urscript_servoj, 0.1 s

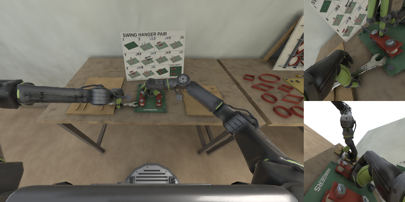R joints 54 27 -57 84 118 -50 -64, 491 47 45, 2 62 -79, 1 79 62, 0, tips 21 44 80, 17 46 124, 6 44 75, -10 40 66, -22 38 60. L joints 101 50 -120 123 38 -61 91, 480 177 -3, 10 0 -100, -99 4 -10, 20, tips 17 -22 107, 17 -70 108, 6 -43 74, -10 -41 66, -22 -39 59. Torso joints 329. Base. Head 0 50. Camera 97 1 463, 64 0 -76, 0 -100 0
servoj([0.9497, 0.4708, -0.9923, 1.4601, 2.0640, -0.8754, -1.1251]) # right
rq_move(255) # right
set_thumb([0.021, 0.044, 0.080]) # right
set_index([0.017, 0.046, 0.124]) # right
set_middle([0.006, 0.044, 0.075]) # right
set_ring([-0.010, 0.040, 0.066]) # right
set_little([-0.022, 0.038, 0.060]) # right
servoj([1.7694, 0.8678, -2.0865, 2.1455, 0.6681, -1.0641, 1.5800]) # left
rq_move(202) # left
set_thumb([0.017, -0.022, 0.107]) # left
set_index([0.017, -0.070, 0.108]) # left
set_middle([0.006, -0.043, 0.074]) # left
set_ring([-0.010, -0.041, 0.066]) # left
set_little([-0.022, -0.039, 0.059]) # left
set_torso([0.329])
set_base([0.000, 0.000, 0.0000])
set_head([-0.0008, 0.8708])

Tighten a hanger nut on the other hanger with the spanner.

servoj([0.9390, 0.4669, -1.0005, 1.4481, 2.0563, -0.8777, -1.1367]) # right
set_index([0.018, 0.041, 0.121]) # right
set_middle([0.006, 0.043, 0.075]) # right
servoj([1.7711, 0.8646, -2.0848, 2.1414, 0.6746, -1.0631, 1.5768]) # left
rq_move(208) # left
set_thumb([0.016, -0.025, 0.106]) # left
set_index([0.016, -0.069, 0.108]) # left
set_middle([0.006, -0.044, 0.074]) # left
set_little([-0.021, -0.039, 0.059]) # left
set_base([0.000, 0.000, 0.0001])
